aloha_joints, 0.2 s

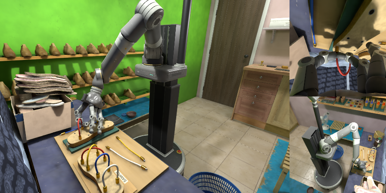R joints -43 60 -48 127 120 58 131, 613 39 79, 56 17 -81, -29 96 0, 0, tips 0 -14 158, 30 94 176, 0 6 161, -30 94 176. Torso joints 799. Base. Camera 861 732 498, -66 -66 -36, -71 70 3
[-0.757, 1.051, -0.831, 2.218, 2.096, 1.019, 2.287, 0.00, 0.000, -0.014, 0.158, 0.030, 0.094, 0.176, 0.000, 0.006, 0.161, -0.030, 0.094, 0.176, 0.799, 0.000, 0.000, 0.000]

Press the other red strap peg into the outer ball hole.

[-0.758, 1.048, -0.832, 2.222, 2.096, 1.019, 2.286, 0.00, 0.000, -0.009, 0.153, 0.030, 0.103, 0.172, 0.000, -0.003, 0.152, -0.030, 0.103, 0.172, 0.799, 0.000, 0.000, 0.000]
